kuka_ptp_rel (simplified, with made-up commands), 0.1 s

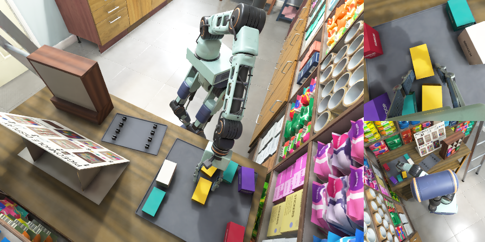R joints -68 53 -14 82 4 25 25, 416 559 886, 31 22 -92, 55 -83 -1, 67. Torso joints 397. Base. Camera 669 684 1656, -35 -46 -82, -85 52 7

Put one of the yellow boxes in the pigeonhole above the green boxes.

PTP_REL {A1 -0.11, A2 0.18, A3 -0.13, A4 -0.40, A5 -0.06, A6 0.47, A7 0.10}
